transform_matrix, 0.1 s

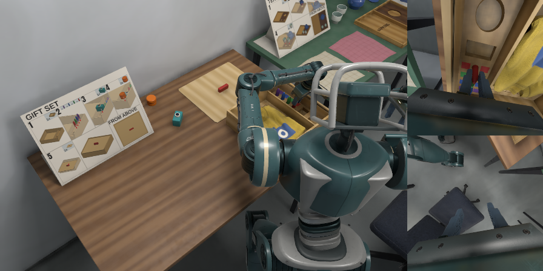R 311 -311 177, 1 0 -100, 96 27 0, 55. L 522 -3 65, 19 16 -97, -65 76 0, 15. Base. Camera -618 383 1172, 64 1 -76, 2 -100 1
right matrix: -0.270 0.963 0.006 0.311 0.963 0.270 -0.005 -0.311 -0.006 0.004 -1.000 0.177; gripper: 0.055
left matrix: -0.735 -0.652 0.189 0.522 -0.633 0.759 0.156 -0.003 -0.245 -0.004 -0.969 0.065; gripper: 0.015
base: 0.000 0.000 0.000

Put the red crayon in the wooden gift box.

left matrix: -0.735 -0.652 0.189 0.522 -0.633 0.759 0.156 -0.003 -0.245 -0.005 -0.969 0.059; gripper: 0.010
